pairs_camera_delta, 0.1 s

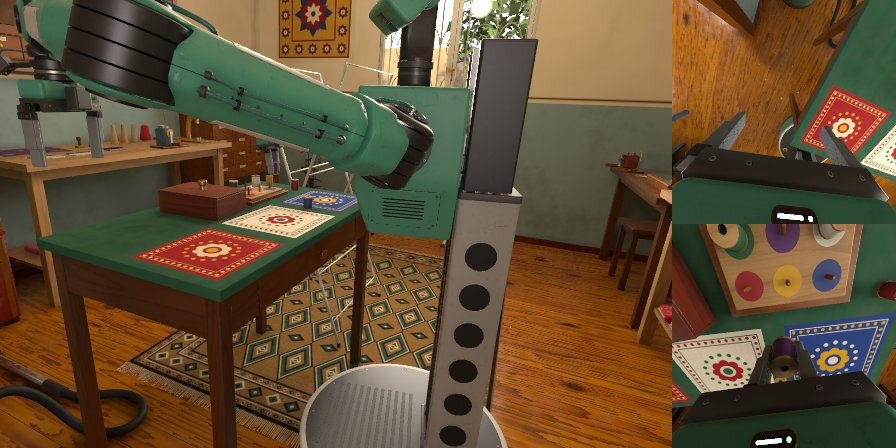R -227 -200 1452, 9 97 24, 37 -26 89, 32. L -462 -120 691, -4 95 30, 21 -28 94, 110. Base. Camera 1148, 4 -95 -29

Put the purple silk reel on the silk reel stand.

R: position x=-36 y=-7 z=+22 rotation rx=+0.3 ry=-0.1 rz=+0.2 grip=-6 | L: position x=+0 y=+0 z=+0 | base forward=+0 left=+0 turn_left=+0.0
